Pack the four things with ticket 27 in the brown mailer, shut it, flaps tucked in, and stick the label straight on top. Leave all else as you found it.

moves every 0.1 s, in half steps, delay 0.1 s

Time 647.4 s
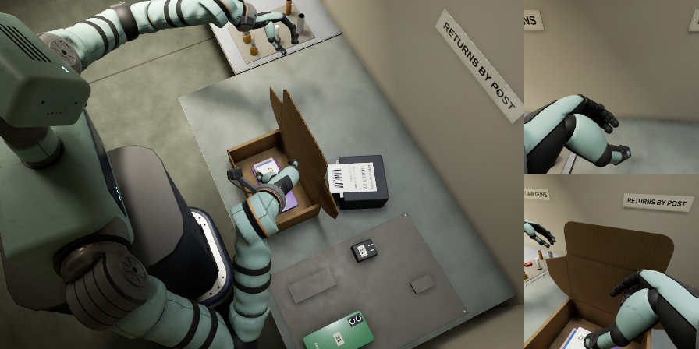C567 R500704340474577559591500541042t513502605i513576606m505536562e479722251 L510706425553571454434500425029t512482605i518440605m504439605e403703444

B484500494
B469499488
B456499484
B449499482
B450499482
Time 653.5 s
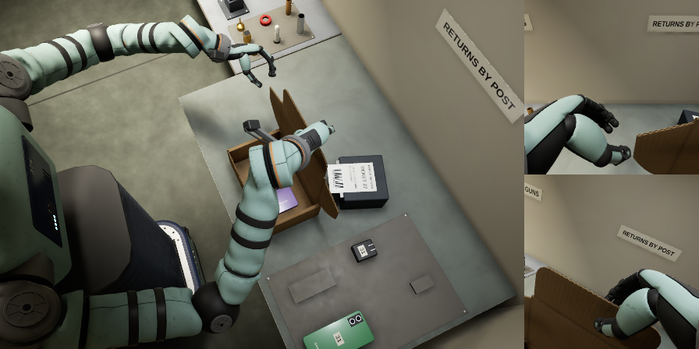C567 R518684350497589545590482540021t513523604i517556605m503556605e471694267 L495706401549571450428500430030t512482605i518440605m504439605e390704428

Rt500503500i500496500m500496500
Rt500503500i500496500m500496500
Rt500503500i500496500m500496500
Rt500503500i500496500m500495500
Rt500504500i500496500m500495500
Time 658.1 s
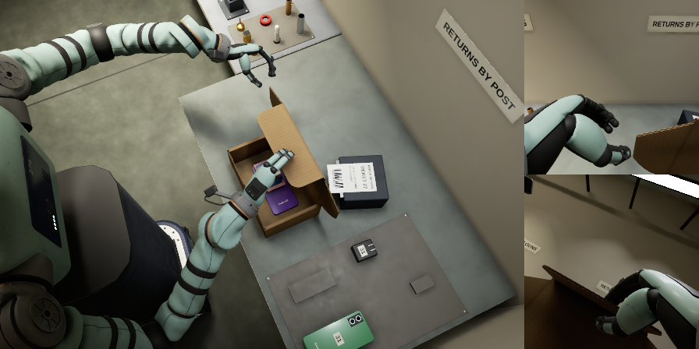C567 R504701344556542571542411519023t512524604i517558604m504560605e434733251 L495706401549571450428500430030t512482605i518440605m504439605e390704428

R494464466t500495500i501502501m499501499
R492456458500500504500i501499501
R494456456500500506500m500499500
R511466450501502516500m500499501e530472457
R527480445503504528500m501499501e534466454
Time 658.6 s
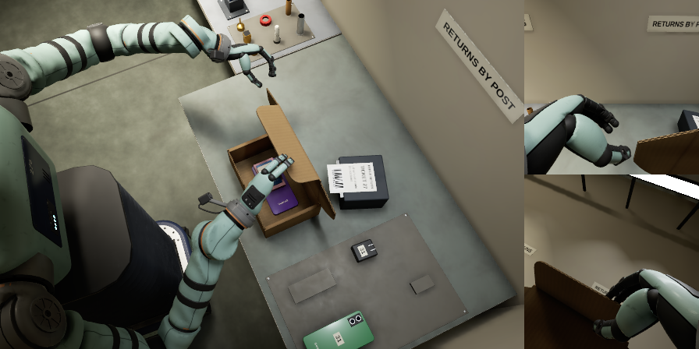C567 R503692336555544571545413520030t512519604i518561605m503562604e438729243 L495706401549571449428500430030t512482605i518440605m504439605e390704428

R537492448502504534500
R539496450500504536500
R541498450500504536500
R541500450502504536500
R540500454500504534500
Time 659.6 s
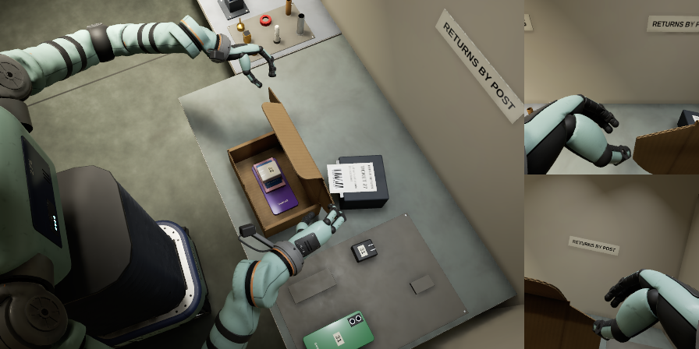C567 R524694311522568570590458512030t512518604i518561605m504561605e454708224 L495706401549571450428500430030t512482605i518440605m504439605e390704428

R551528485500504534500
R547530490502504534500
R530534502502504534500
R513534513500504532500
R501520510499504520500
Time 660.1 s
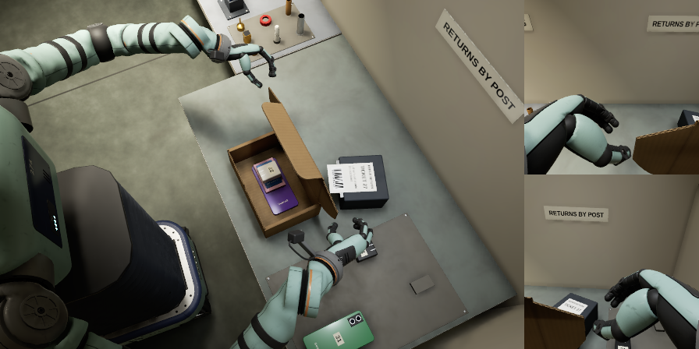C567 R536703308500571571599491509030t512518604i518561605m504561605e461701227 L495706401549571450428500430030t512482605i518440605m504439605e390704428

hold
hold
R498496498
R498498502 L500498496
R489506515 L505504482
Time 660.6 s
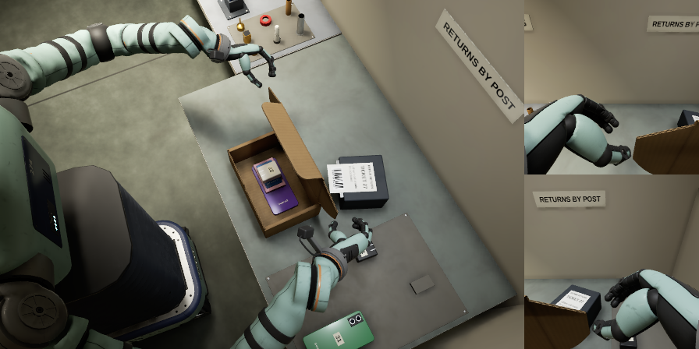C567 R536706309495571571600500507030t512518604i518561605m504561605e462700229 L495706401549571450428500430030t512482605i518440605m504439605e390704428

R482512531 L510510468
R478514537 L512514461
R478514535 L512512463
R485506521 L505506476
R494500508 L500500492
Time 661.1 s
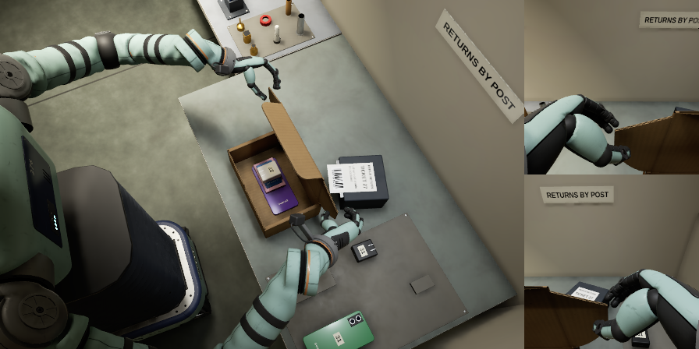C567 R532710317495571570600500507030t512518604i518561605m504561605e462703233 L498710393549571450428500430030t512482605i518440605m504439605e394707424

hold
Rt500502500i500498500m500498500 Lt501495500i500503500m500503500
R498496498t500504500i500496500m500496500 Lt501493500i500506500m500505500
Rt500504500 Lm500505500
Rt500504500i500496500m500496500 Lt500495500i500506500m500505500
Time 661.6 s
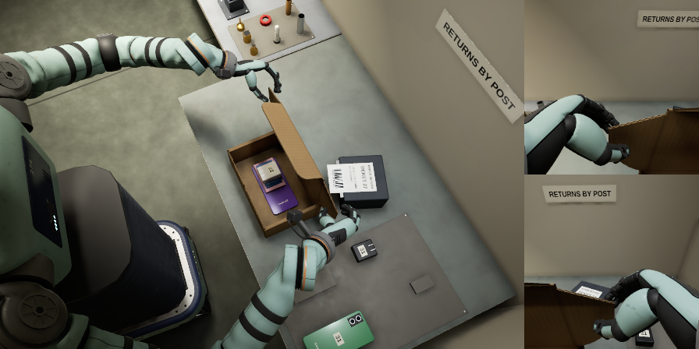C567 R532710318495571571600500507026t513520604i518559605m504559605e462703233 L498710392549571450428500430024t513478605i518442606m504442605e394707423

Rt500504500i500496500m500496500 Lt500495500i500506500m500505500
Ri500496500m500496500 Lt500495500i500506500m500505500
Rt500503500i500496500m500496500 Lt500495500i500506500m500505500
Rt500504500i500496500m500496500 Lt500495500i500506500m500505500
Ri500496500m500496500 Lt500495500i500506500m500505500
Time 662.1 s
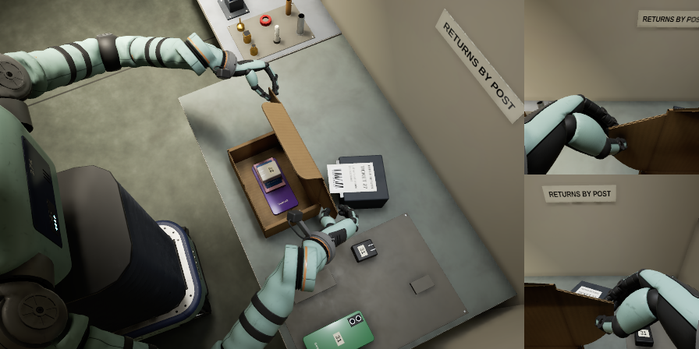C567 R532710318495571571600500507015t513525604i518553605m504553605e462703233 L498710392549571450428500430008t513471605i518451606m504449605e394707423

Rt500504500i500496500m500496500 Lt500494500i500505500m500506500
Rt500504500i500496500m500496500 Lt500497499i500503499m500501499
Rt500504500i500496500m500496500 Lt500493497i499504498m500502498
Rt500504500i500496500m500495500 Lt501489495i499506497m500503497
Rt500499500i500495500m500501500 Lt501488495i499507497m500504498
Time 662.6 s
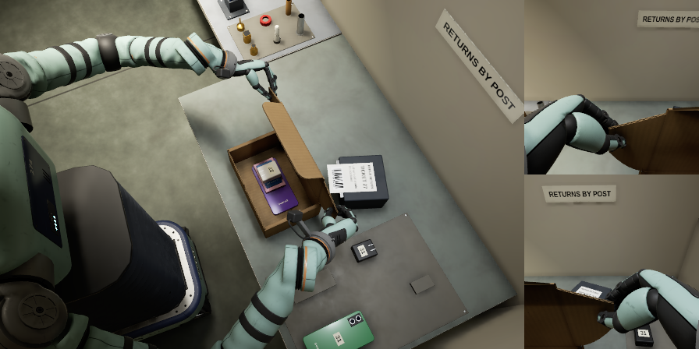C567 R532710318495571571600500507004t513531604i518547605m504548605e462703233 L498710392549571450428500430001t513468605i518456606m503452606e394707423

Rt500502499i500500499m500499499 L496496500
Rt500506498i499498499m500498499 Lm500504498
Rt501511497i499496498m500496499
Rt501511496i499495498m500496498
R496496500500502500500t501510497i500495498m500495498 L498496500500498500500
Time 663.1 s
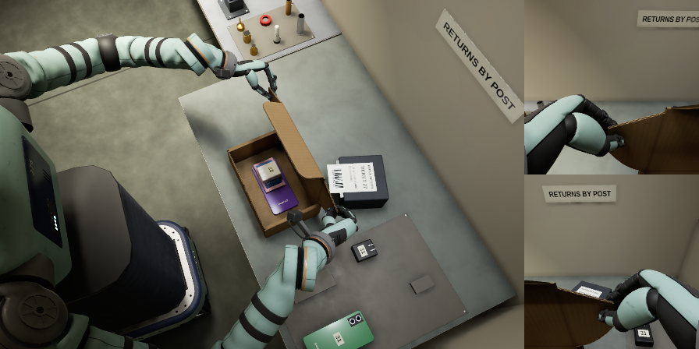C567 R532710318495571571600500507000t513533604i517544605m504547606e462703233 L498710392549571450428500430000t512467604i517457605m503453605e394707423

R494498498500514500500i500494498 L494498498500486500500
R490498497500528500500 L490498496500472500500
R488498497500534500500 L490496494500466500500
R488498499500534500500 L490498494500464500500
R486498499500534500500 L490498492500464500500
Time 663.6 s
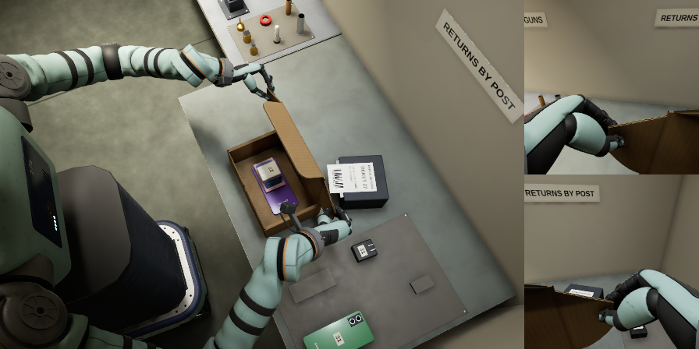C567 R531710317510571570599500487000t512533604i518543605m504547606e460706234 L497710392559571461444500417000t512467604i517457605m503452605e396711419

R484498501500536500500 L489498487500466500500
R480498501500536500500i499496498m500493497 L487498485500466500500
R478498503500534502500 L487498481500466500500t504489497m501507498e525522447
R472500507500532502500 L485498475500466500500
R464500508500530500500 L482498467500470500500e520530423
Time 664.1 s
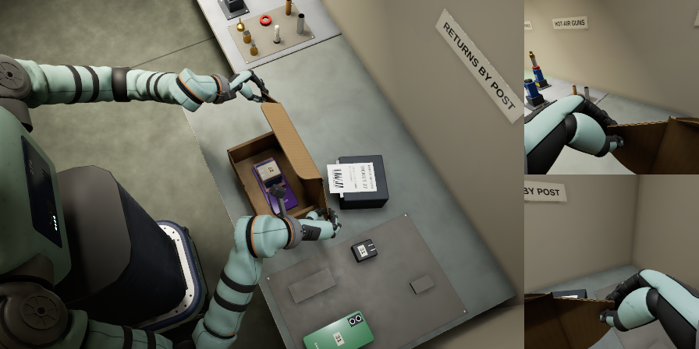C567 R527710317532571563589500455000t511533604i517543605m503549607e458713242 L494710389569571482474500403000t511466604i517457605m503451606e401718406

R457500512500518500500 L482498461500482500500e512530424
R457500516500508500500 L484498457500492500500
R461500522 L488498455
R463500526e493510522 L494500456
R464500530e495506524 L498500456
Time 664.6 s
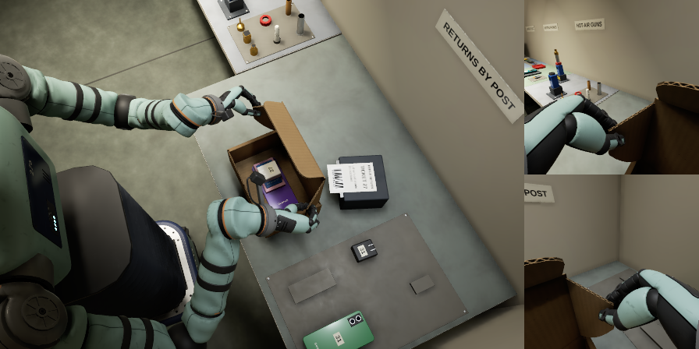C567 R517710320540570559583500444000t513534604i517545605m503545605e453720250 L490710379570570491487500401000t514466605i517455606m504455605e404724390

R468504532i500492497m500498498 L500502456m500501499
R467512522i500493498m500499499 L494510462
R466520508 L486520469t498490496i500511496m500499500
R468526500t498508497 L479528475
R472532495 L477532483t498491497m500501500
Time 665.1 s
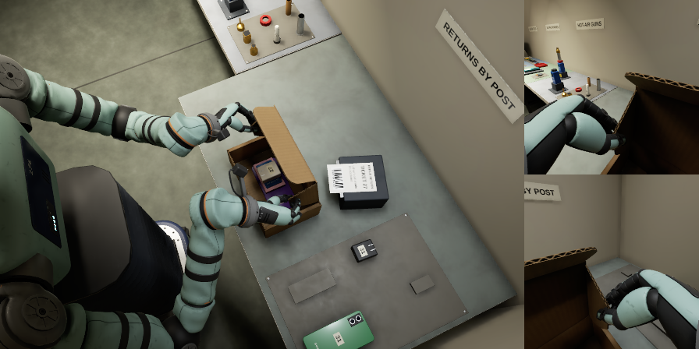C567 R508713324541570558582499443000t515533604i518548606m503543604e449724254 L487713370571570492488501401001t515467605i518452607m504456604e403727383

R476536493e483510473 L479536487e475514511
R478538495 L483538489
R482540495 L484540493
R486540493 L484542495
R491540490 L486540499
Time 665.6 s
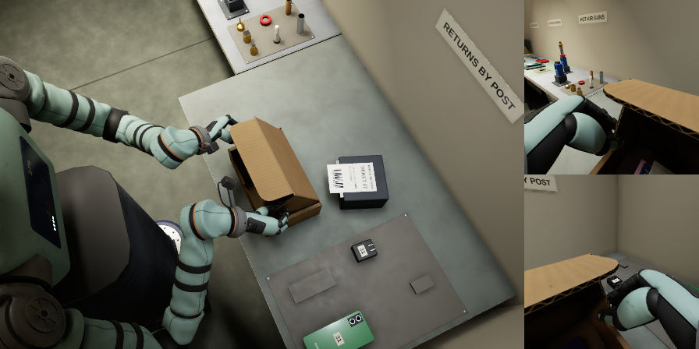C567 R503723321541570559582499443001t514532604i518548607m503543604e443727248 L481722368571570491488500401001t513468605i519452607m504457604e396731384

R493538490e492500470 L486538501
R494524494t498508497i499490496m500498499 L492524502
R498510498m500499500 Lt502490497
R500504500
hold
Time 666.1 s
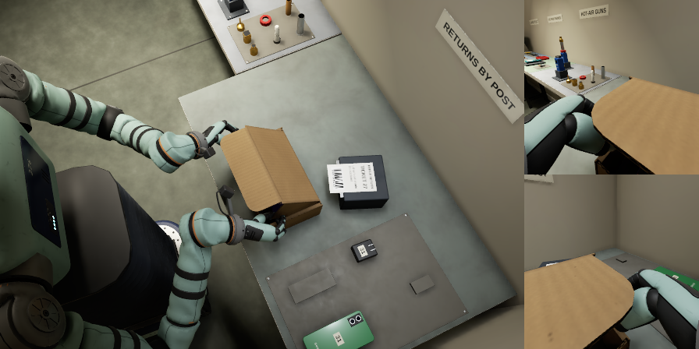C567 R501729319541570559583499444001t514532604i518547606m503543604e441728243 L479729369571570491487500401001t512468605i519452607m504457604e391733387

Lt502492498i499509497
Lt501497499i500503499
Lt500501500i500499500m500499500
Lt500501500i500499500m500498500
Lt500502500i500498500m500497500
Lt500502500i500498500m500497500
Lt500505499i499494499m500494500
Lt501506500i499493498m500492501
Li499494498
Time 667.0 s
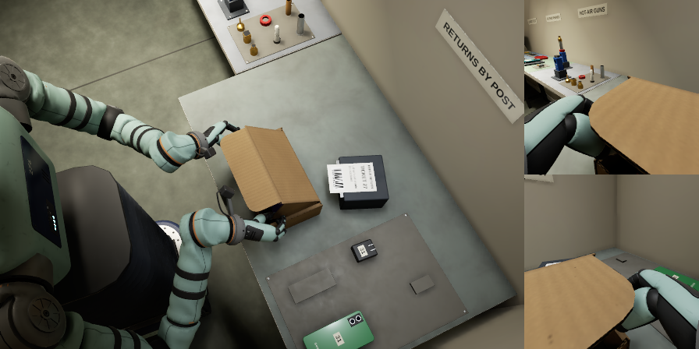C567 R501729319540570559583500444001t514532604i518547606m503543604e441728243 L479729368570570490486500401011t512472605i518447606m504451604e391733387

Li499499499
L496496500m500498500
L478494495i500502500e490504499
L460488494t500503499i500499500m500497500e478510497
Rt497509497 L453478518t500508500i500493501m500491501e470510508
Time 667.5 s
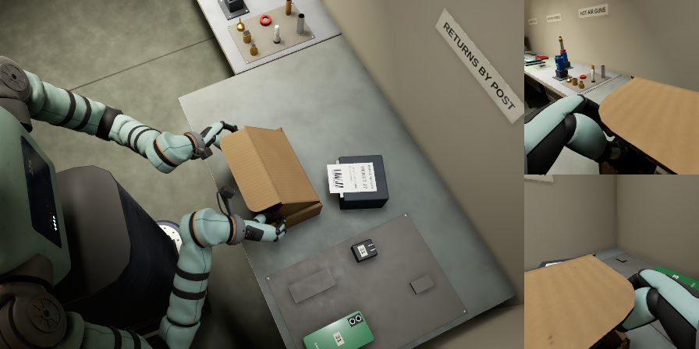C567 R501729319540570559583500444001t514532604i518547606m503543604e441728243 L476728368570571490486500401018t512476605i518444605m504446605e390733387

L458470544498502500500t500513500i500487501m500487501e463508514
L483474557488506501500t500516500i500484500m500484500e473504519
L511482555478512501500t500518500i500483500m500483500e490494532
L532490542474516501500t500519500i500483500m500482500
L539496530472518501500t500514499i500490500m500486499
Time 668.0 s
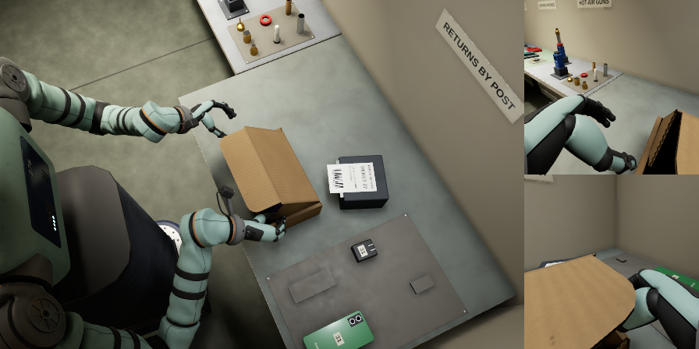C567 R501729319540570559583500444001t513532604i518547606m503543604e441728243 L472723379569569477479488403060t512497605i518424606m504424606e383734391

L541496526472518501500i500494499m500492499
L541496526470518500500e514478541
L541498526470518500500e514476541
L541498526470518500500i500499500e514476533
L541498526470518500500e519476529
